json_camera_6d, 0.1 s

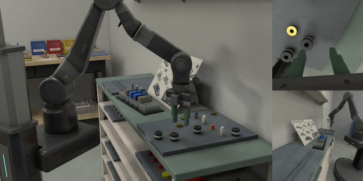R 170 116 1164, 3 96 28, 72 17 -68, 44. Base. Camera 548, -3 -96 -28
{"arm": {"position": [0.170, 0.116, 1.164], "rotation": [0.696, -0.218, 0.684, 0.717, 0.173, -0.675], "gripper": 0.044}, "base": [0.000, 0.000, 0.000]}

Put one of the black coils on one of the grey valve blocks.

{"arm": {"position": [0.154, 0.133, 1.185], "rotation": [0.569, -0.243, 0.785, 0.822, 0.135, -0.554], "gripper": 0.044}, "base": [0.000, 0.000, 0.000]}
